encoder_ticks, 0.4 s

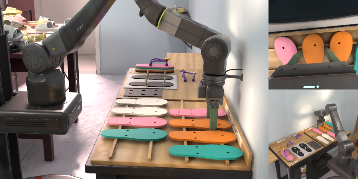R joints 18 59 53 0 68 -17, 667 -260 33, 0 0 -100, 0 -100 0, 82. Torso joints 333. Base. Camera 531 -1320 459, -9 95 -30, 100 9 -1
2247,2717,2654,2048,2823,1851,82,333,0,0,2048

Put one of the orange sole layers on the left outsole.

2247,2718,2652,2048,2825,1851,69,333,0,0,2048
